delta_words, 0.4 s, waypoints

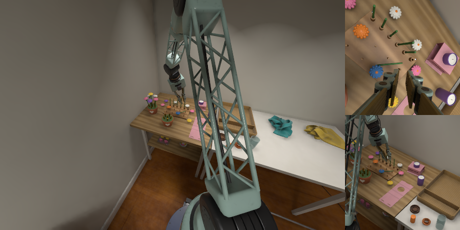R 92 575 892, 29 94 19, 91 -33 25, 18. Base. Head -28 40. Camera 740, 0 64 77, 100 0 0

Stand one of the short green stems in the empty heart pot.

R right 1 down 21 away 4 tipnear 6 ccw 22 tipright 10 B500500500
